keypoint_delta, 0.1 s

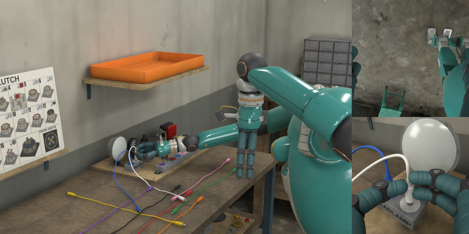R -169 680 1926, -98 15 -8, -9 -7 99, 2, tips 0 -12 131, 12 6 130, -12 9 132. L 177 427 1145, 0 100 0, 25 0 97, 126, tips 0 75 145, 12 -74 147, -12 -74 147. Base. Camera 752, 0 26 96, 100 0 0

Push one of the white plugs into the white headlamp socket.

R502510500500501505501502496t500519486i500487491m500482489 L500500500 B500500500
